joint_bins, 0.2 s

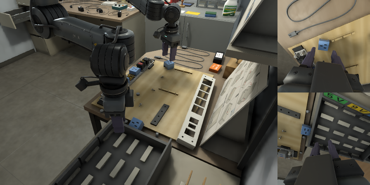R joints -5 3 4 97 67 -94 -101, 350 -360 124, 0 0 -100, 50 -87 0, 31. L joints -20 3 -23 104 39 -83 41, 281 161 85, 0 -1 -100, 84 -54 0, 55. Torso joints 647. Base. Camera 594 -638 531, -41 66 -63, 86 51 -3

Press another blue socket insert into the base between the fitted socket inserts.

128 128 128 128 128 128 128 84 127 123 136 124 126 134 126 150 128 128 128 128
